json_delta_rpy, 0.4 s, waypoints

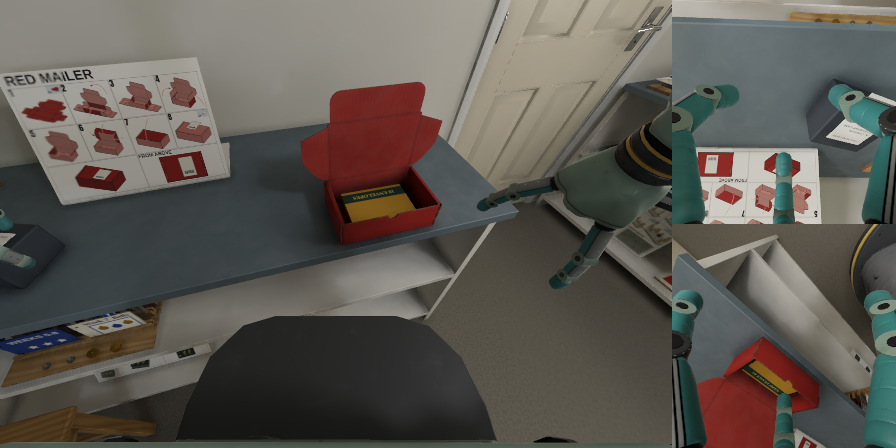R 353 -309 975, 26 0 -97, -48 86 -13, 142, tips 0 -82 147, 71 41 147, -71 41 147. L 321 521 952, 23 7 -97, -72 68 -12, 88, tips 0 52 147, 45 -26 147, -45 -26 146. Base. Head 0 49. Camera 100 0 1271, 66 0 -75, 0 -100 0

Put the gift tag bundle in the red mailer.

{"right": {"position": {"x": 0.2, "y": 0.7, "z": 0.1}, "thumb": {"thumb_x": 0.0, "thumb_y": -0.6, "thumb_z": -0.4}, "index": {"index_x": 0.4, "index_y": 0.3, "index_z": -0.4}, "middle": {"middle_x": 0.1, "middle_y": -0.3, "middle_z": 0.2}}, "left": {"position": {"x": 0.5, "y": 0.6, "z": -0.8}, "rotation": {"roll": -0.1, "pitch": 0.0, "yaw": 0.0}, "thumb": {"thumb_x": 0.0, "thumb_y": -0.2, "thumb_z": 0.0}, "index": {"index_x": -0.1, "index_y": -0.7, "index_z": 0.1}, "middle": {"middle_x": 0.6, "middle_y": 0.2, "middle_z": 0.3}}, "base": {"forward": -17.2, "left": 119.8, "turn_left": -8.2}}
